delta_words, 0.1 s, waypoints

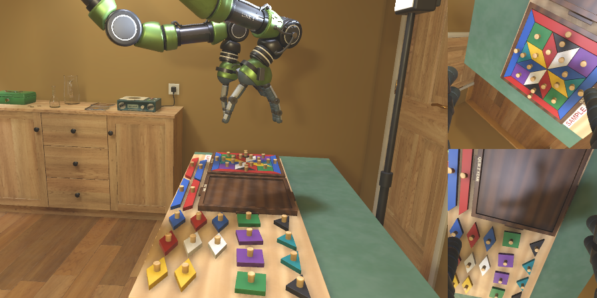R 83 174 1011, 0 100 0, 95 0 31, 126, tips 0 -75 146, 12 74 147, -12 74 147. L 75 171 1279, 45 88 14, -84 48 -27, 126, tips 0 75 145, 12 -74 147, -12 -74 147. Base. Camera 427, 1 25 97, 100 -4 0

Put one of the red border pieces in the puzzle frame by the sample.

R away 1 tipaway 0 L away 1 tipaway 0 B539539604
